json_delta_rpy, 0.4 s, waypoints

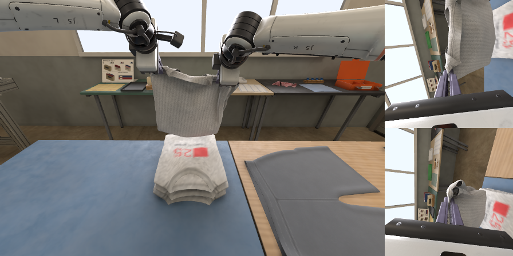R 731 -102 382, 85 1 -53, -53 2 -85, 6. L 728 119 418, 85 1 -53, -53 0 -85, 6. Base. Head 0 31. Camera 160 0 515, 85 0 -52, 0 -100 0

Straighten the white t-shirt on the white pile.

{"right": {"position": {"x": 45.9, "y": -7.1, "z": -32.3}, "rotation": {"roll": 0.4, "pitch": -0.8, "yaw": 0.1}}, "left": {"position": {"x": 45.0, "y": -7.3, "z": -32.3}, "rotation": {"roll": 0.0, "pitch": -0.7, "yaw": 0.2}, "grip": 0.04}}
